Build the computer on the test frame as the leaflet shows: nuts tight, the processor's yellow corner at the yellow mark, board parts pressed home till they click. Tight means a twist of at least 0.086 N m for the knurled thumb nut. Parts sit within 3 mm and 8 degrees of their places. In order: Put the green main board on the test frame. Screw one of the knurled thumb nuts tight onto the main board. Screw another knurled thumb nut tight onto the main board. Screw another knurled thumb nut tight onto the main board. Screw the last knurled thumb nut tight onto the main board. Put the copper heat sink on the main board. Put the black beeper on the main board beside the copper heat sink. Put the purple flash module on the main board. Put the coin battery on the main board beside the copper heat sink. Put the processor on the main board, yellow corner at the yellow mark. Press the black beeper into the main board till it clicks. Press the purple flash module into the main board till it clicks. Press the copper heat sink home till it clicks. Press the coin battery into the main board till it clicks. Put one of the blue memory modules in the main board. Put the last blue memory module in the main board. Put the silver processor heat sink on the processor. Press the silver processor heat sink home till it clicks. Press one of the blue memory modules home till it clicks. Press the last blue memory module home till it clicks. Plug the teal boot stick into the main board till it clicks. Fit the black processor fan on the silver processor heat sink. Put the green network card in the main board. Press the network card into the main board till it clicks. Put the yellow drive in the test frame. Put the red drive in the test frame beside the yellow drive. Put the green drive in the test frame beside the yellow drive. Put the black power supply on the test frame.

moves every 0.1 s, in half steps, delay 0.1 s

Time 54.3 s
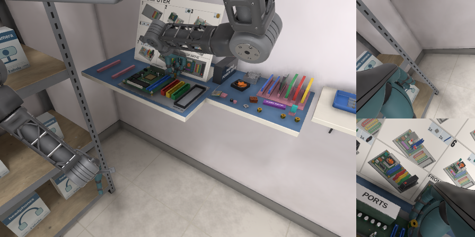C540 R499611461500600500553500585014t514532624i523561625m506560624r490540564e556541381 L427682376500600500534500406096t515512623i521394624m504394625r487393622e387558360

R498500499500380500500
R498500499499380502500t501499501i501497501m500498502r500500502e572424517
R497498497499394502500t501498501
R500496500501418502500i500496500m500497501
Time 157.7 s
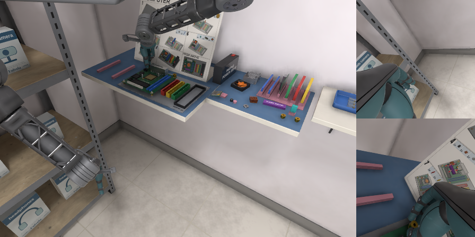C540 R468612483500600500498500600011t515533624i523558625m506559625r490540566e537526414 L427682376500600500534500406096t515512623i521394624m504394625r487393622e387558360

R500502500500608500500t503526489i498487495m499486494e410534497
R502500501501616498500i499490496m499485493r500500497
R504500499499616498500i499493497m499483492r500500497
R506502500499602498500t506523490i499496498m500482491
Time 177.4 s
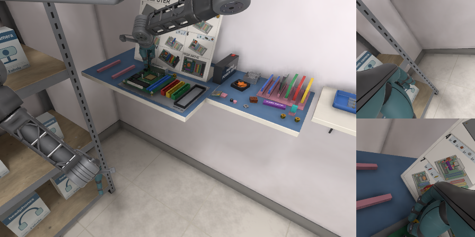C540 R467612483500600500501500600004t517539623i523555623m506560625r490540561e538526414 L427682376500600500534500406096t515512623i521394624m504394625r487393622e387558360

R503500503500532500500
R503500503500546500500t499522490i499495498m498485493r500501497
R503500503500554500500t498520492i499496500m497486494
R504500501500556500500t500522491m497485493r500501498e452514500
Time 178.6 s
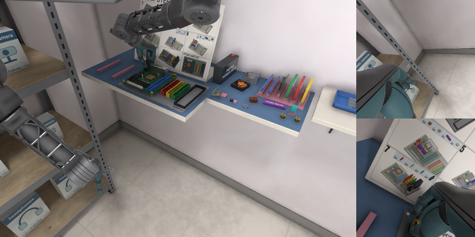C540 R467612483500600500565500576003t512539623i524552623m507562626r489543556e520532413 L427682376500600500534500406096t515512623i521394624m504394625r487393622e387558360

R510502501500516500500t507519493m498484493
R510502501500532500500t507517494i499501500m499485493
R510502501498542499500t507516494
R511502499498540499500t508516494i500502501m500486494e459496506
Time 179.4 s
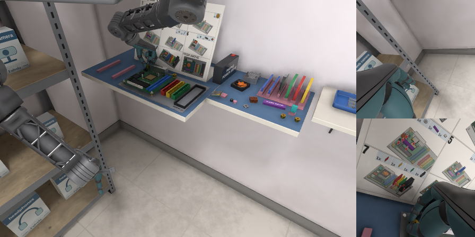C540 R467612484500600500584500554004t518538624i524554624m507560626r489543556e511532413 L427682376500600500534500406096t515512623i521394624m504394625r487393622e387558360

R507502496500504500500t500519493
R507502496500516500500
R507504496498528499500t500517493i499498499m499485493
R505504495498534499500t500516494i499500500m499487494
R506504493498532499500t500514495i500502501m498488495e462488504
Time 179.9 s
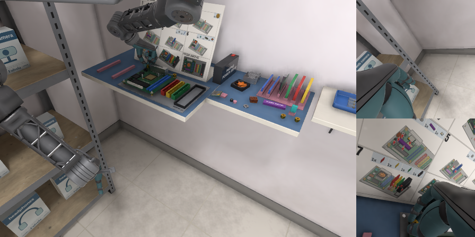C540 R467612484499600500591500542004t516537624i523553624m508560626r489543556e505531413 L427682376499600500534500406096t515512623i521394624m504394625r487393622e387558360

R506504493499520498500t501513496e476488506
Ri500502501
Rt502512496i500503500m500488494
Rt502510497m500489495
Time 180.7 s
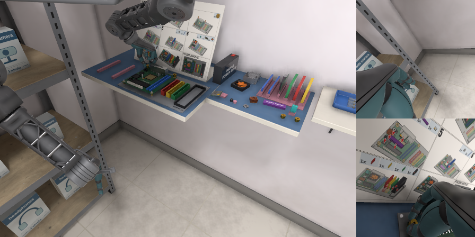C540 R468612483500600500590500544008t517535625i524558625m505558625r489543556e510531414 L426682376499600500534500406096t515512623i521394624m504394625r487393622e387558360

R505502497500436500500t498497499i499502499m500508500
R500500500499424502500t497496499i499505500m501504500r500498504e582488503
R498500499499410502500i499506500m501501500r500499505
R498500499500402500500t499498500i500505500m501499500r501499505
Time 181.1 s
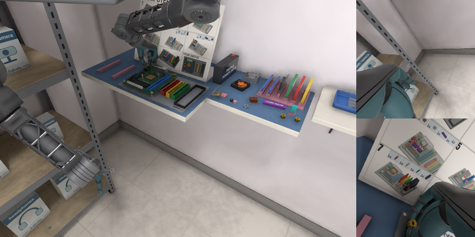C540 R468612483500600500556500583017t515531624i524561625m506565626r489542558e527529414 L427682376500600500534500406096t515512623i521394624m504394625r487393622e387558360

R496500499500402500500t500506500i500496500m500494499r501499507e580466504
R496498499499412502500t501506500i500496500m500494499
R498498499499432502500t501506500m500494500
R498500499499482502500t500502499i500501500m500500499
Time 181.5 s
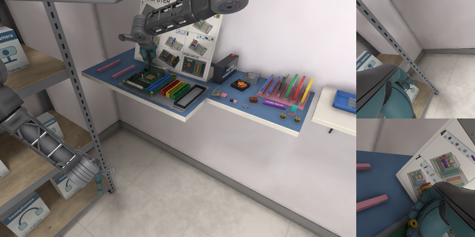C540 R468612483500600500496500600011t515533625i524560625m506559625r490540565e540523415 L427682376500600500534500406096t515512623i521394624m504394625r487393622e387558360

R498500499499536502500t501514495i499494498m500495497r500500499e480514499
R498500499499574502500t503527488i498488495m499490494r500500497
R500500500500590500500t504531486i498485494m499487494
R500498500501598498500t506532484i497484493m499487494r500500497e416528498
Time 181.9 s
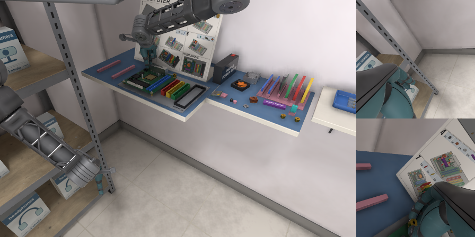C540 R468612483499600500524500597005t513537623i524559625m506555623r490540564e532528414 L427682376500600500534500406096t515512623i521394624m504394625r487393622e387558360

R499498502501598498500t506523490i497488495m500492496
R501498502501586498500t505505499i498496499m500499500r500500501
R502498501501566498500t505494502i499501500m500506502
R498498501500516500500t505492502i500504500m500509502
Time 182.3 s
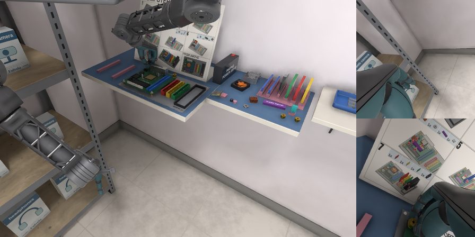C540 R469612483500600500577500564000t508542621i524559625m505551621r490540562e515532413 L427682376500600500534500406096t515512623i521394624m504394625r487393622e387558360

R497498503500464500500e538492504
R501498504500426500500
R501500502500408500500t501499500i500499500
R499500502500402500500t501500500i500499500e590472503
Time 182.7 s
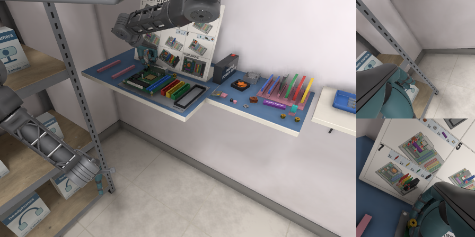C540 R468612483500600500556500583012t512534623i524562624m505559623r490540563e527530414 L427682376500600500534500406096t515512623i521394624m504394625r487393622e387558360

R498498501500404500500t503498501i500498501m501500502r500500503
R498498501499414502500i500498501
R498500499499434502500i500497501m501499502e544470505
R498500499499484502500t501501500i500499500m500501501
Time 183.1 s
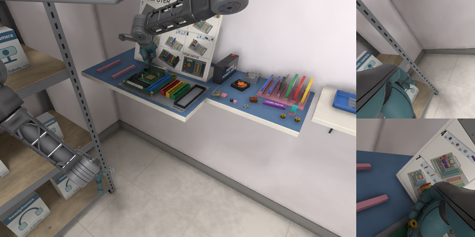C540 R468612483501600500495500600013t515532624i524560626m506559625r490540566e540523415 L427682376500600500534500406096t515512623i521394624m504394625r487393622e387558360

R500498500499536502500t501515496i499494498m499495498r500500498
R499502498499574502500t503528489i498487495m499488494r500500497
R501502498500592500500t504535483i497483492m499484491e431532496
R502500501501598498500t506532484i497483492m499486492r500500497
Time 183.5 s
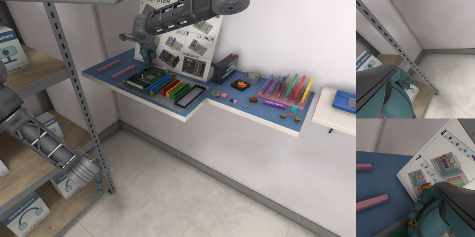C540 R468612483499600499523501597005t513537623i524559625m506556624r490540564e532528414 L427682376500600500534500406096t515512623i521394624m504394625r487393622e387558360

R501500502501598498500t508530485i496482492m499487493r500500497
R502500499501586498500t512528487
R504498499501570498500t514523490m501495498r500500497
R504500499499542498500t512524489i495484494m501491496e453496504
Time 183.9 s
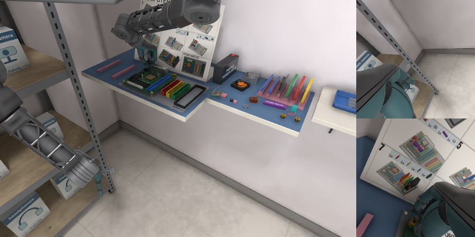C540 R468612483499600500577500564000t506547619i525557624m504551622r490540561e515532413 L427682376499600500534500406096t515512623i521394624m504394625r487393622e387558360

Rt511517493i496485495m501491496r500501497
Rt509513495i497486496m500491496r500501497
Rt508507498i498490496m499494497
Rt508504499i498492497m499495497
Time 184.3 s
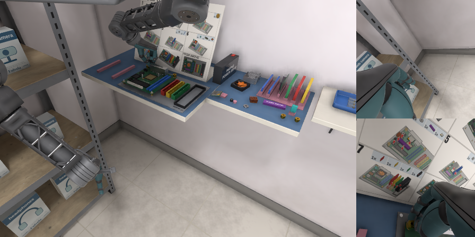C540 R469611483500600500585500553000t509549619i524557626m507554625r490541557e512531414 L427682376500600500534500406096t515512623i521394624m504394625r487393622e387559360

R498504499t507499501i498495498m499498498r500500502
Rt507490503i499501499m500503499r500499505
R498502499t506484505i500505500m500507500r500498507
Rt507482505i500506500r500499506
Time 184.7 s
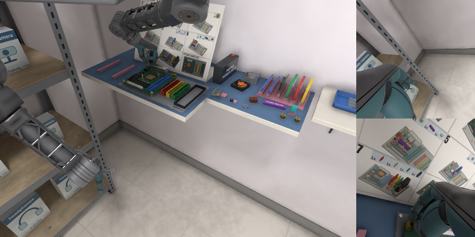C540 R469611483501600500585500553000t509546620i524558625m506558625r490541560e513531414 L427682376500600500534500406096t515512623i521394624m504394625r487393622e387559360

R492492500t507481505r500500505
R492484498t508482504m500502500
R496474499t505489502
R500468500t499500500
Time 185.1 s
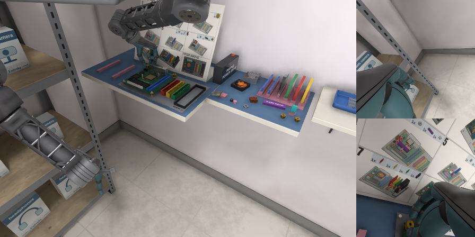C540 R468609483500600500585500553021t517527625i524563625m506563625r490540566e514531414 L427682376500600500534500406096t515512623i521394624m504394625r487393622e386559360

R499478502t497505500
hold
hold
R500500500
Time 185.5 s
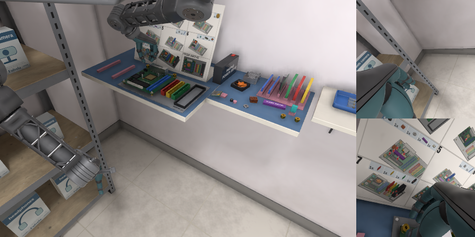C540 R468605483500600500584500554018t515530625i524563625m506563625r490540566e515530415 L427682376500600500534500406096t515512623i521394624m504394625r487393622e386559360

R500498500t500498499i500503500m500503500
R500492500
R502486499
R510476494
R522468487500496500500
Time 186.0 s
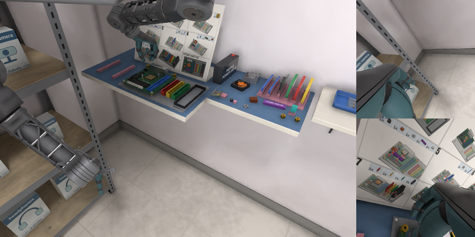C540 R469603482500600500584500554023t515528624i524566625m506566625r490540566e518530415 L427682376500600500534500406096t515512623i521394624m504394625r487393622e387559360

R543470472500494500500
R563480459500490500500e593498483
R580490447500488500500e609496473
R590496441500488500500e614492462
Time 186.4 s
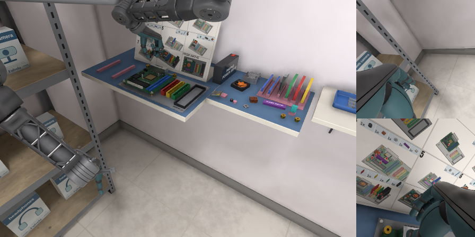C540 R479598476500600500581500558023t515528624i524566625m506566625r490540566e536529412 L427682376500600500534500406096t515512623i521394624m504394625r487393622e387558360

R593500438500486500500e612490451
R592502435500486500500e607484446
R592502435498486499500e602478442
R593502438498486499500e597472439
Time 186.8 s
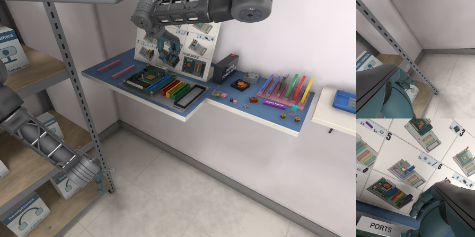C540 R498597463500600501575500566023t515528624i524566625m506566625r490540566e558526400 L427682376500600500534500406096t515512623i521394624m504394625r487393622e387558360

R593500438500486500500e592464433
R593500436500486500500e587458428
R593500436500486500500e581452422
R593502436498486499500e573450418
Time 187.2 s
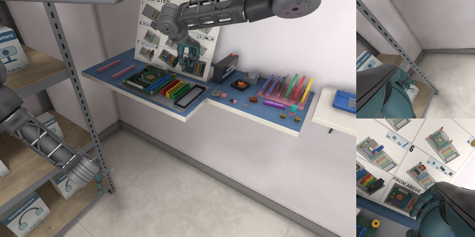C540 R517597449500600500568500573023t515528624i524566625m506566625r490540566e577518385 L427682376500600500534500406096t515512623i521394624m504394625r487393622e387558360

R593500436498486499500e566444416
R593500438500488500500e560438414
R595500438500488500500e550434414
R593502436500486500500e542430412
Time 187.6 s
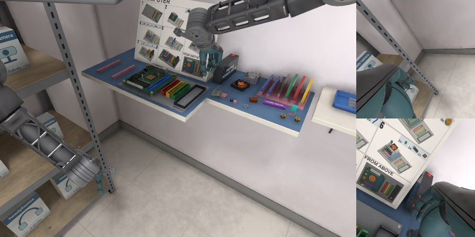C540 R536597436500600500561500579023t515528624i524566625m506566625r490540566e589505367 L427682376500600500534500406096t515512623i521394624m504394625r487393622e387558360

R593500436500486500500
R593500436500486500500
R593500438500486500500
R593500436500486500500
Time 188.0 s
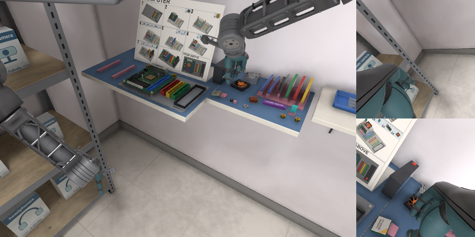C540 R556597422500600500552500585023t515528624i524566625m506566625r490540566e595490350 L427682376500600500534500406096t515512623i521394624m504394625r487393622e387559360

R593500436500486500500
R593502438500486500500
R593510438500486500500
R592522440500486500500
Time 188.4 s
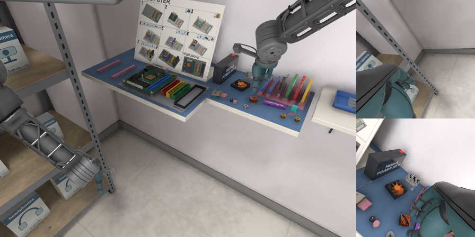C540 R575598409500600500543500590023t515528624i524566625m506566625r490540566e594477338 L427682376500600500534500406096t515512623i521394624m504394625r487393622e387559360

R584542441500488500500
R571552450500490500500
R548546465500492500500
R532532480
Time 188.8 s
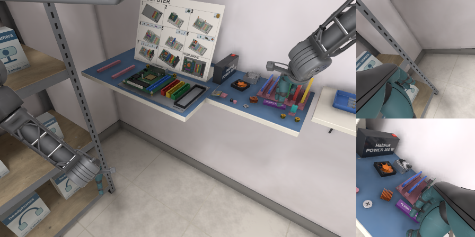C540 R592606398500600500535500594023t515528624i524566625m506566625r490540566e594478337 L427682376500600500534500406096t515512623i521394624m504394625r487393622e387559360

R515516491500498500500
R505506497
hold
hold
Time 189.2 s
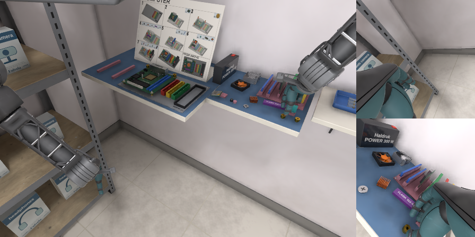C540 R595609396500600500534500594023t515528624i524566625m506566625r490540566e594479338 L427682376500600500534500406096t515512623i521394624m504394625r487393622e387559360

R498512499
R498526499
R498532499
R500528500
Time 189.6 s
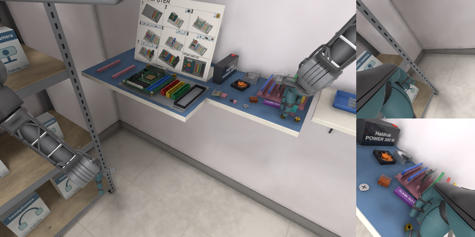C540 R594613396500600500534500594023t515528624i524566625m506566625r490540566e594482340 L427682376500600500534500406096t515512623i521394624m504394625r487393622e387559360

R500516500
R500506500
hold
R500500500t500504500i500495500m500495500
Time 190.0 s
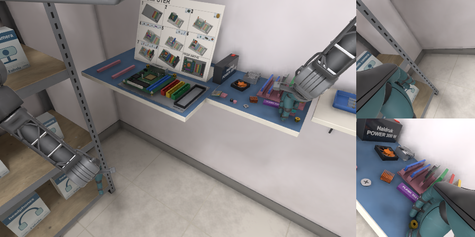C540 R594616396500600500534500594023t515528624i524566625m506566625r490540566e595484341 L427682376500600500534500406096t515512623i521394624m504394625r487393622e387559360

hold
Ri500495500m500495500
Rt500503500i500495500m500495500
Rt500503500i500495500m500495500
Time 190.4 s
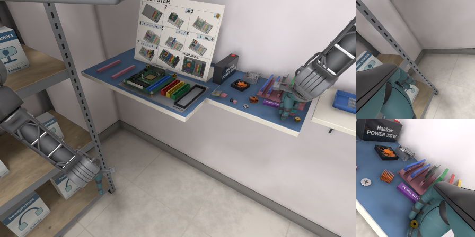C540 R594616396500600500534500594013t515532624i524560625m506560625r490540566e595484342 L427682376500600500534500406096t515512623i521394624m504394625r487393622e387559360

hold
Ri499499499m500499499
Rt501508498i499497499m500497498r500500498
Rt501513496i499495498m500495497r500500497
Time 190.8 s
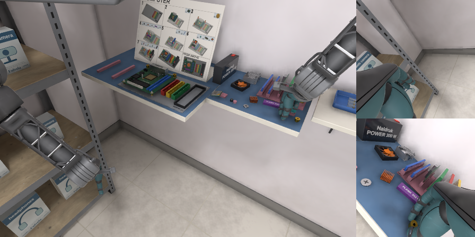C540 R594616396500600500534500594010t515533624i523557625m506558625r490540566e595484341 L427682376500600500534500406096t515512623i521394624m504394625r487393622e387559360

Rt501514495i499494498m500494497
Rt501514496i499493498m499492497r500500497
Rt501509497i499494498m499493497r500500497
R500498500
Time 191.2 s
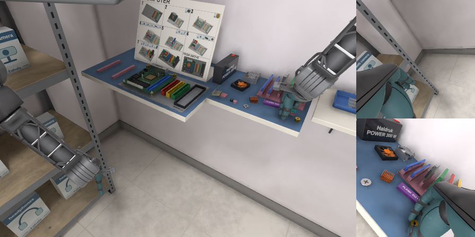C540 R594616396500600500534500594007t515535624i524556625m506557625r490540562e595484341 L427682376500600500534500406096t515512623i521394624m504394625r487393622e387559360

R500490500m500494498r500500497
R500478500t501510497i499495498m500495498
R500470500r500501497
R502468501
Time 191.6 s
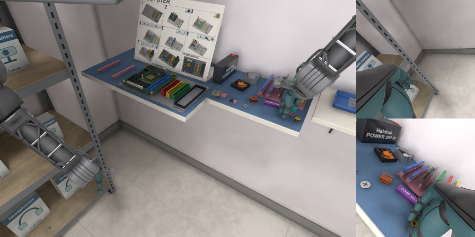C540 R594612396500600500534500594007t515535624i524556625m506557625r490541559e594481339 L427682376500600500534500406096t515512623i521394624m504394625r487393622e387559360

R500480500
R500492500r500501498
hold
hold
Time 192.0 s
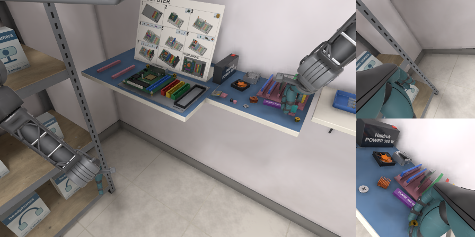C540 R594609396500600500534500594007t515535624i524556625m506557625r490542556e594479338 L427682376500600500534500406096t515512623i521394624m504394625r487393622e387559360

R491492504r499501499
R475484510500496500500
R451470520500492500500
R429458527500490500500
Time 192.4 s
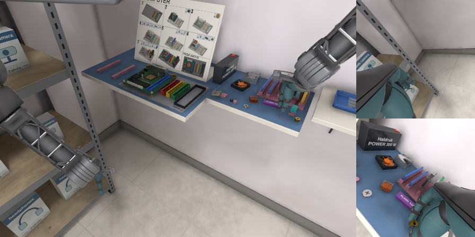C540 R589606398500600500531500595007t515535624i524556625m506557625r489543555e594477337 L427682376500600500534500406096t515512623i521394624m504394625r487393622e387559360

R408450536500486500500
R395452538500484500500
R390464541500484500500
R390478541500482500500t501512496m500494497
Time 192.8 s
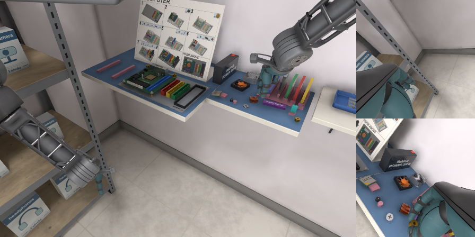C540 R568597406500600500522500598007t515535624i524556625m506557625r489543555e594476337 L427682376500600500534500406096t515512623i521394624m504394625r487393622e387559360

R390490541499482502500t501510497m500495498
R390496541499484502500
R390500541500484500500
R390500541500482500500
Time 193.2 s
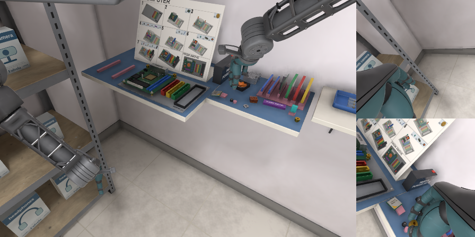C540 R545595414500600500509500600007t515535624i524556625m506557625r489543555e595486345 L427682376500600500534500406096t515512623i521394624m504394625r487393622e387559360

R390500541500482500500e491566564
R390500541502484501500e487564573
R391498544502484501500e480566575
R392500542500484500500e472568575
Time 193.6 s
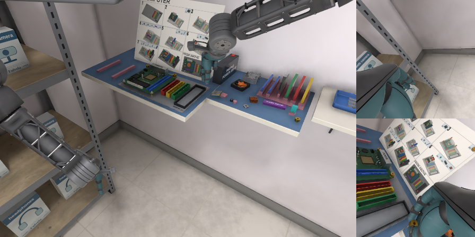C540 R523595423500600500497500600007t515535624i524556625m506557625r489543555e592500359 L427682376500600500534500406096t515512623i521394624m504394625r487393622e387558360

R390500541500484500500
R390500541500484500500
R390500541499484502500
R390500539499482502500e443550582
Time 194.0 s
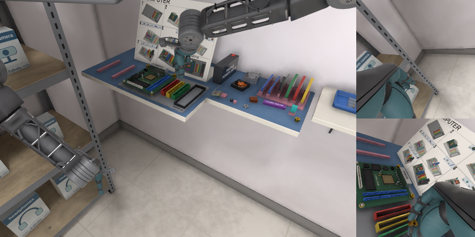C540 R500595432500600500485500599007t515535624i524556625m506557625r489543555e583514375 L427682376500600500534500406096t515512623i521394624m504394625r487393622e387558360

R392500540500482500500
R392498542500484500500
R390498541500484500500
R390500541502484501500e421530572
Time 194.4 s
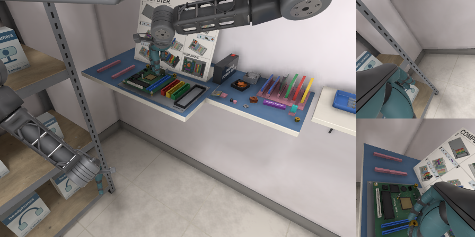C540 R477595440500600499473501596007t515535624i524556625m506557625r489543555e569523392 L427682376500600500534500406096t515512623i521394624m504394625r487393622e387558360

R390510541502484501500e416526569
R394524540500484500500t502511496m500494497e410526557
R402542534499484502500t502513496i498494498m500493497e412528543
R416554529499486502500t502514495m500492496
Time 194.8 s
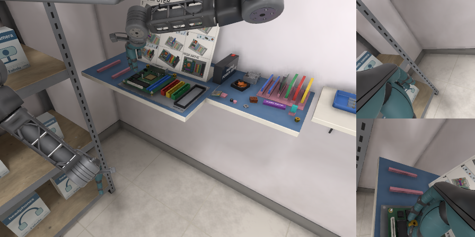C540 R455600449500600500462500593007t515535623i524556625m506557625r489543555e551529404 L427682376500600500534500406096t515512623i521394624m504394625r487393622e387558360

R441550522500490500500t502515495i498493497
R463534513
R484516506
hold
